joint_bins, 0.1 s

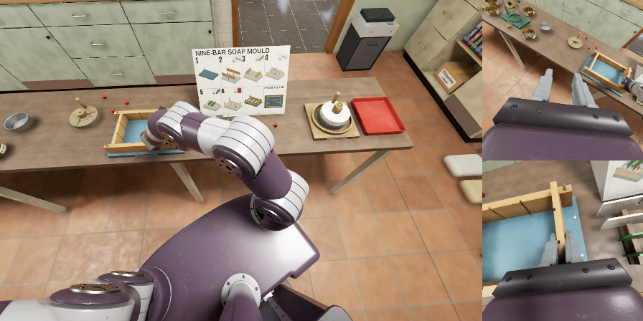R joints -25 39 53 49 -80 37 -57, 608 -75 71, 62 -36 -70, -50 -87 0, 15. L joints 50 -16 38 99 -110 -45 -102, 437 405 390, 82 -6 -57, -9 -100 -1, 39. Torso joints 717. Base. Camera -4 -34 773, 39 -26 -88, -56 -83 0

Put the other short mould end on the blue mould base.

128 130 128 127 127 128 129 0 128 128 128 128 128 128 128 107 128 128 128 128
